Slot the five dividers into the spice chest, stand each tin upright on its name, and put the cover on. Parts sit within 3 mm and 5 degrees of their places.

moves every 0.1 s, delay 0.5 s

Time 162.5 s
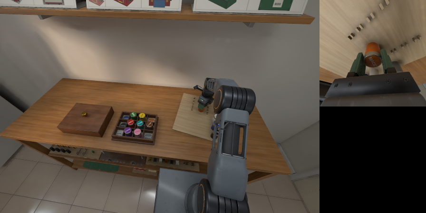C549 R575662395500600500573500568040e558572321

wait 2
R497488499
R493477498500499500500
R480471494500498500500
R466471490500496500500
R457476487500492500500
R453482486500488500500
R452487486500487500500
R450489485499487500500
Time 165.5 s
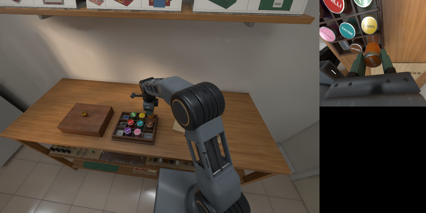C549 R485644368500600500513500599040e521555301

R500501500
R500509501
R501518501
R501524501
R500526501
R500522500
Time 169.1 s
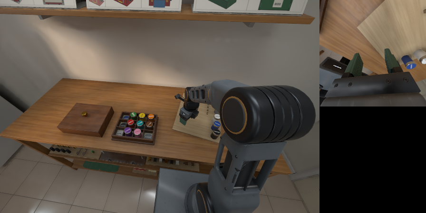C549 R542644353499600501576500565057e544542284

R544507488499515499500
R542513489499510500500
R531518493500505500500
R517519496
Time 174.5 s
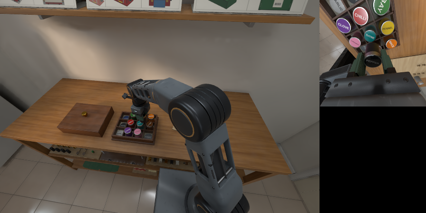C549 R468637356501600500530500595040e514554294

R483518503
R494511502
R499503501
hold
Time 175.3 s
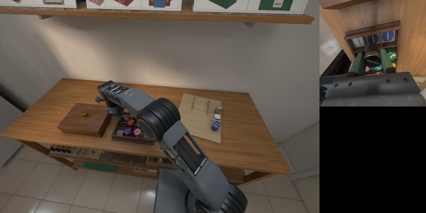C549 R439644359500600500513500599040e498571302

R500509500500499500500
R500519500
R500525500501500500500
R500526501501500500500
R500523500
R500518500
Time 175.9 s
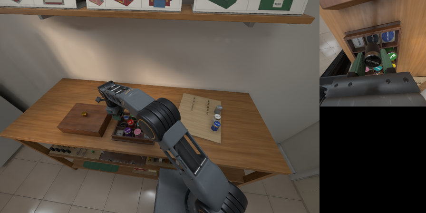C549 R439646360500600500513500599040e498571302

R500513500
R500510500500500500510
R500505500500500500508
hold
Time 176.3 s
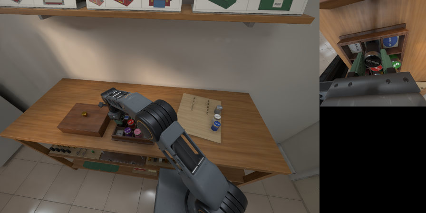C549 R439657360500600501512499599040e496575304

hold
hold
hold
hold
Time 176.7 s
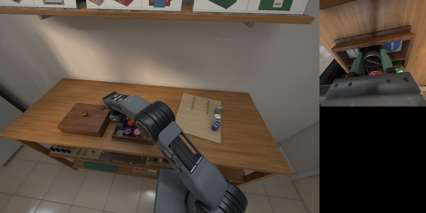C549 R439661360500600501512499599045e495577304

hold
R501488500
R503476500500500500509
R515469499
R530469499500501500500
R542475499500505500500
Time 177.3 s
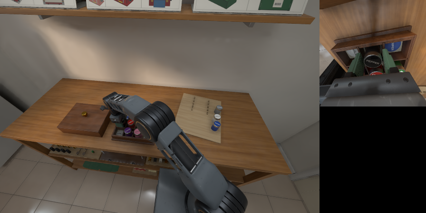C549 R439661360500600501512499599048e495577304

R549484498500509500500
R551492498500512500500
R552496498500514500500
R553498499499515500500
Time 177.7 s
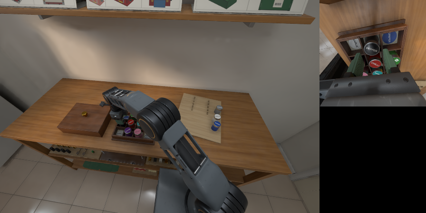C549 R446649359500600501513499599057e501568302

R553500499499514500500
R553501498500514499500
R552501498500514499500
R552501498500515500500
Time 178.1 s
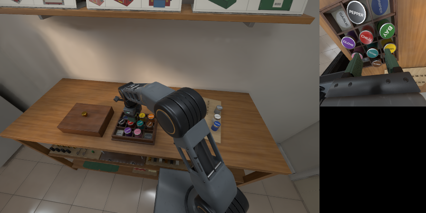C549 R468644359500600501530499595057e514555297

R553501499500515500500
R553500499500515499500
R552500498499514499500
R552501498500514500500
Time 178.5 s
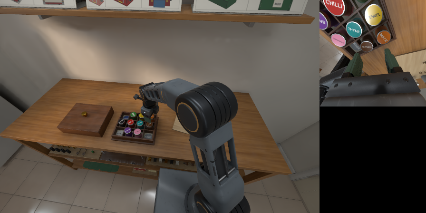C549 R491644358500600501550499587057e525549293

R552501499500514500500
R552500499500515499500
R552500499500515499500
R553501499500514499500
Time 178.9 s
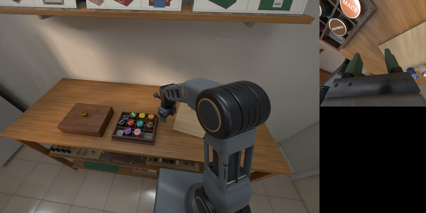C549 R518644357500600500570500571057e535545290

R553501500500514500500
R552500500500514500500
R552500499500515499500
R552501499499514499500
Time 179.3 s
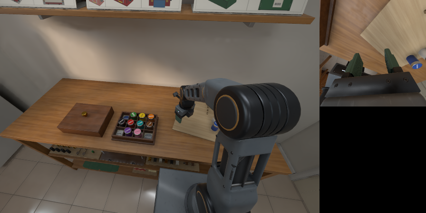C549 R541645357500600500584500554057e542544288

R553503500499512499500
R550508500500509499500
R546512500500505500500
R532517500500502500500
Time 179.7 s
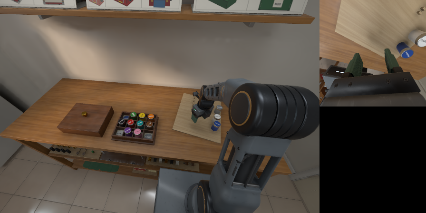C549 R561645356500600500593500536057e550544288

R517519500
R506512501
R501504501
hold
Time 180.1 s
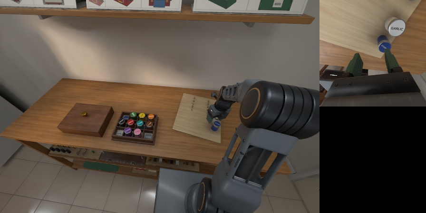C549 R584648356499600500597501523057e558547292

hold
hold
R500507501
R501515501
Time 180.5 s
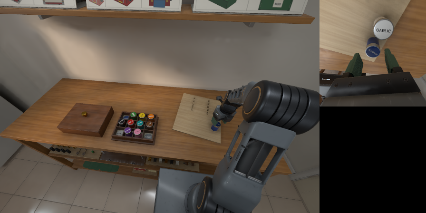C549 R588654356500600500597500522057e561549295

R501517501
R500514500501501499460
R500510500501501499460
R500508500500500500460
hold
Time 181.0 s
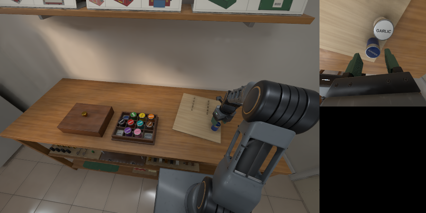C549 R588656356500600500597500522057e562551297

R500501500500500500460
R500500500500500500460
R500500500500500500490
R500500500500500500490
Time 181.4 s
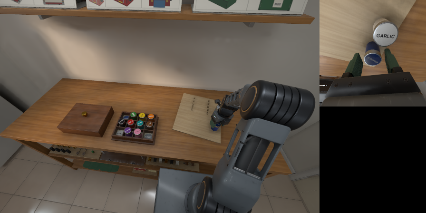C549 R588662356501600500598499521057e563552300

R500500500500500500490
hold
hold
hold
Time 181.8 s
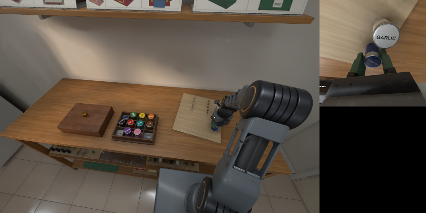C549 R588662356501600500598499522040e563553300

hold
R500488500
R498476500
R488467501
R476464503500499500500
R463471505500495500500
R454480506500492500500
R450488506500489500500
R449492506499486501500
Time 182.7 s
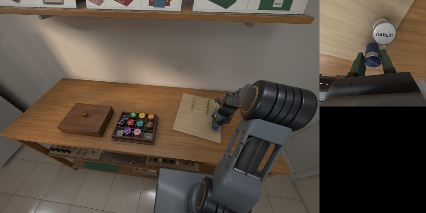C549 R587655356501600500598499522040e560549295

R449494506500485501500
R448496507500486501500
R448498506500486501500
R448499507500485500500
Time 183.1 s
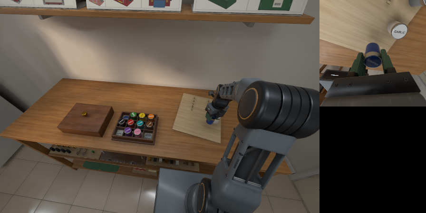C549 R567643359501600501595499533040e551545289

R447498507500485500500
R447498507500485501500
R448498507500485501500
R449498507500486500500
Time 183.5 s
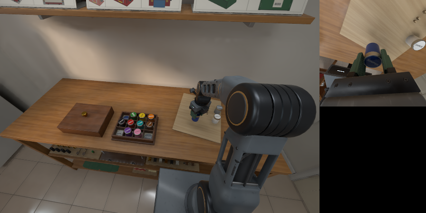C549 R547641361501600500587499550040e544544289

R448498507500486500500
R447498507500485501500
R447498507500485501500
R448497507500486501500
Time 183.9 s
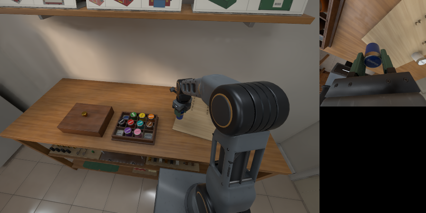C549 R523640364501600500573499569040e536546292

R448497507500485501500
R448498507500485500500
R447498507500486500500
R447498507500486501500
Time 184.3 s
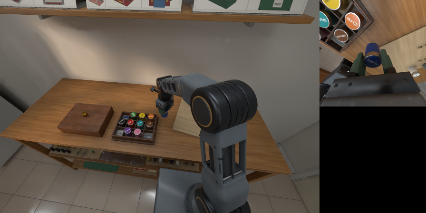C549 R500639367501600500556499583040e527550297

R448498507500486501500
R448499507501487501500
R450504507501491500500
R455509506500495500500
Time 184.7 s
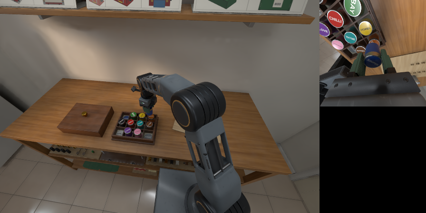C549 R477638370501600500536500593040e516558302

R468515505500497501500
R482518503
R493511501
hold
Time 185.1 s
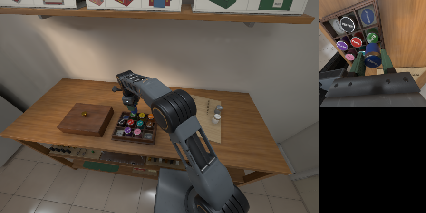C549 R454638372500600500517500599040e503571307

hold
hold
hold
R500509501
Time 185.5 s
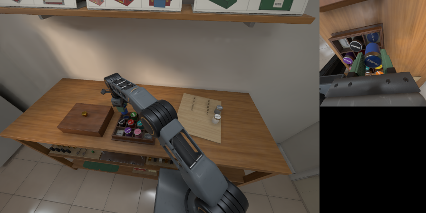C549 R441645374500600500513500599040e497582310

R500519501
R500525501
R500526501
R500522501
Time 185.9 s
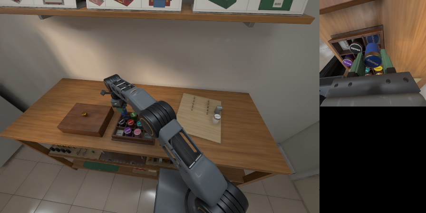C549 R441645374500600500513500599040e497582310

R501517500
R500513500
R500509500500501500510
R500505500500501500508
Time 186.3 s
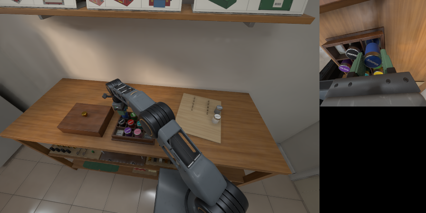C549 R441654374500600500513500599040e496586311

hold
hold
hold
hold
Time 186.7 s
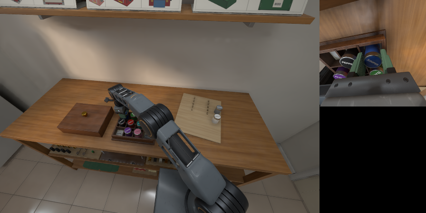C549 R441661374500600500513500599040e496588312

hold
hold
R500488500
R503476500500500500509
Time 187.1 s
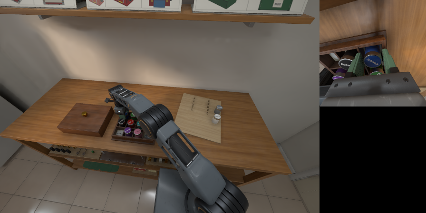C549 R441661374500600500514500599048e495588312

R516468499
R531468498500501500500
R543475498500505500500
R550485498500509499500
R553493498500512499500
R554496498500514500500
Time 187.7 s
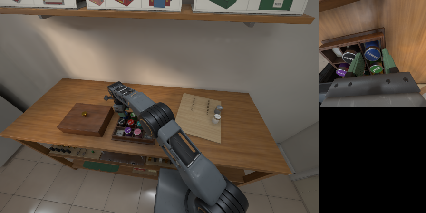C549 R444652374500600501514500599048e498582311

R554498498500514500500
R554500499499514500500
R554501499499515500500
R554500498500515499500
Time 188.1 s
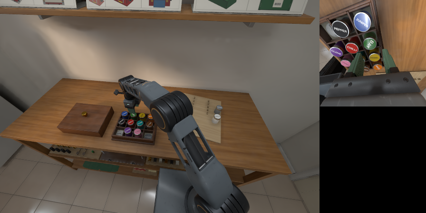C549 R465645374500600501526499597057e510565307

R553500498500514499500
R553501498500514500500
R553501498500514500500
R554500498500514499500
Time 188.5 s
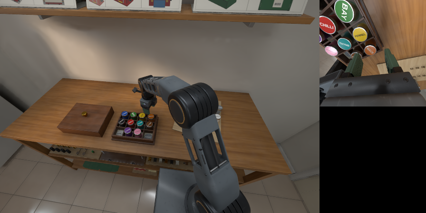C549 R492644373499600501549500587057e522556303

R553500498499514499500
R553501499499514500500
R553501499500514500500
R553500498500514499500
